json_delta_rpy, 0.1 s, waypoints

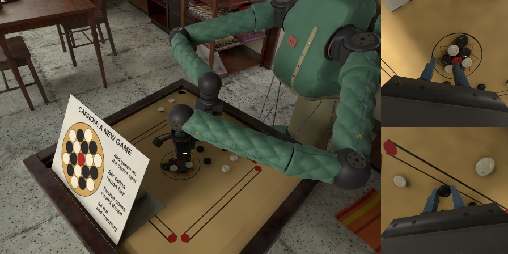R 661 123 41, -1 0 -100, -91 41 0, 30. L 841 288 53, 1 0 -100, -21 -98 0, 42. Base. Camera 1083 917 819, -30 -69 -66, -92 38 2

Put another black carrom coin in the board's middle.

{"right": {"position": {"x": 30.0, "y": 20.0, "z": 0.0}, "rotation": {"roll": 0.1, "pitch": -0.1, "yaw": 1.0}, "grip": 0.21}, "left": {"position": {"x": -88.5, "y": 47.7, "z": 0.0}, "rotation": {"roll": -0.1, "pitch": 0.3, "yaw": -7.4}}}
